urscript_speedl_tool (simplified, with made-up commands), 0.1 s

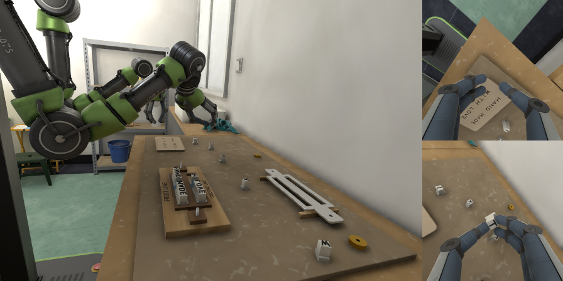R 3 131 725, 57 68 46, 82 -47 -32, 7, tips 0 -13 145, 12 13 147, -12 9 146. L -240 184 967, 1 100 -1, 65 0 76, 21, tips 0 20 146, 12 -19 147, -12 -18 147. Base. Camera 1080, 2 27 96, 100 -7 0

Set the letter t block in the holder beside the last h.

right: speedl(in_tool([-0.113, 0.116, 0.042, -0.42, 0.01, -1.87]), a=5)
right: rq_move(255)
right: set_thumb([0.000, 0.000, 0.000])
right: set_index([0.000, 0.000, 0.000])
right: set_middle([0.000, 0.000, 0.000])
left: speedl(in_tool([0.000, 0.000, 0.000, 0.00, 0.00, 0.00]), a=5)
left: rq_move(213)
left: set_thumb([0.000, 0.000, 0.000])
left: set_index([0.000, 0.000, 0.000])
left: set_middle([0.000, 0.000, 0.000])
set_base([0.000, 0.000, 0.00])
